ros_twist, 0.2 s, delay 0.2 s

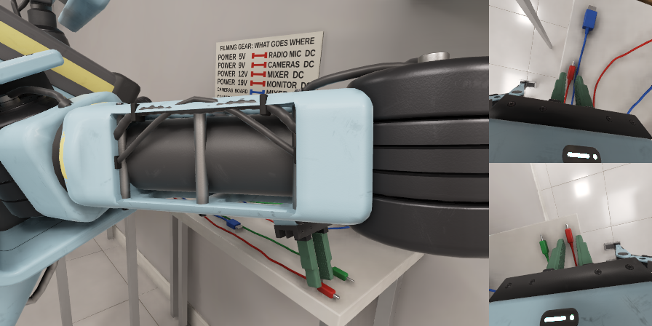R 396 -382 25, -1 -36 -93, -100 2 0, 22. L 403 378 26, 0 38 -93, 100 0 0, 18. Base. Camera 20 -603 309, 65 71 -25, 75 -66 5

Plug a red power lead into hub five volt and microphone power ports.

right_twist: {linear: {x: 0.002, y: -0.001, z: -0.009}, angular: {x: 0.00, y: 0.00, z: 0.00}}
right_gripper: {position: 0.022}
left_twist: {linear: {x: 0.002, y: -0.001, z: -0.010}, angular: {x: 0.00, y: 0.00, z: 0.00}}
left_gripper: {position: 0.018}
cmd_vel: {linear: {x: 0.000, y: 0.000}, angular: {z: 0.00}}
